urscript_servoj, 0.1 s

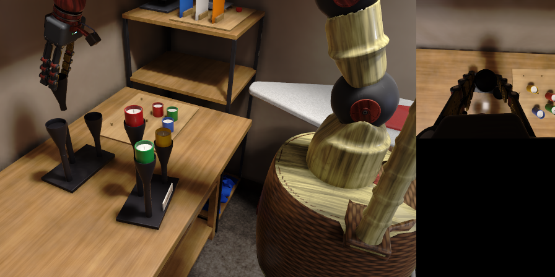R joints -2 23 23 73 0 39 0, 798 26 310, 37 1 -93, 3 -100 0, 51. Torso joints 258. Base. Camera 141 703 728, 25 -78 -57, -94 -34 5
servoj([-0.0297, 0.4028, 0.4059, 1.2749, 0.0044, 0.6740, -0.0013])
rq_move(156)
set_torso([0.258])
set_base([0.000, 0.000, 0.0000])

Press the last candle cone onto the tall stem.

servoj([-0.0448, 0.4057, 0.4117, 1.2782, 0.0081, 0.6592, -0.0012])
rq_move(177)
set_base([0.000, 0.000, 0.0003])
